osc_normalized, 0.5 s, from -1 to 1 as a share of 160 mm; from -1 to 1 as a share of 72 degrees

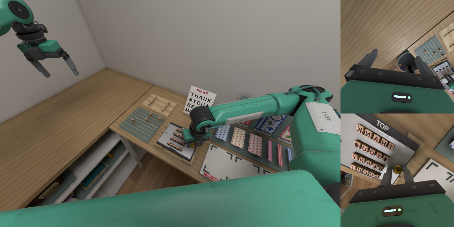R 363 -147 39, 0 0 -100, 4 -100 0, 32. L 644 413 298, 0 0 -100, 0 -100 0, 110. Camera 132 -8 563, 65 -8 -76, -12 -99 0

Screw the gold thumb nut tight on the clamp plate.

[-0.002, 0.000, 0.005, -0.004, -0.002, 0.814, 0.41, 0.000, 0.000, 0.000, 0.000, 0.000, 0.000, -1.00]
